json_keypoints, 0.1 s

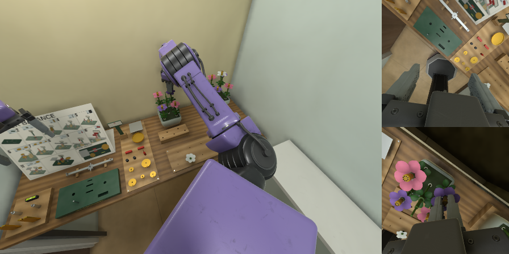R 585 -548 221, 9 1 -100, 22 -97 1, 11. L 562 40 406, 0 0 -100, 0 -100 0, 94. Base. Head -55 52. Camera 90 -58 730, 35 -50 -79, -82 -57 0
{"right": {"points": [573.5, -549.5, 340.4, 581.2, -533.1, 220.8, 588.1, -563.2, 221.1]}, "left": {"points": [561.8, 40.6, 525.7, 562.1, -16.7, 405.8, 562.1, 97.3, 405.5]}, "base": [0.0, 0.0, 0.000], "head": [-0.958, 0.911]}

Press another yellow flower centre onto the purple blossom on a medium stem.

{"right": {"points": [575.2, -551.9, 332.8, 583.0, -540.1, 213.2, 587.4, -559.7, 213.3]}, "left": {"points": [564.9, 37.8, 524.5, 564.9, -19.2, 404.6, 564.9, 94.8, 404.5]}, "base": [0.0, 0.1, 0.000], "head": [-0.956, 0.911]}
